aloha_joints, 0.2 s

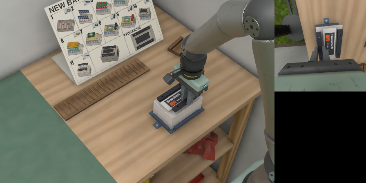R joints -9 19 -19 128 11 35 72, 424 -52 107, 0 0 -100, 100 1 0, 15. Torso joints 525. Base. Camera -104 582 1065, 51 -41 -75, -63 -78 0
[-0.162, 0.329, -0.334, 2.228, 0.190, 0.608, 1.251, 0.13, 0.525, 0.000, 0.000, 0.000]

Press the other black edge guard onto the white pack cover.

[-0.162, 0.330, -0.334, 2.228, 0.189, 0.607, 1.252, 0.00, 0.525, 0.000, 0.000, 0.000]
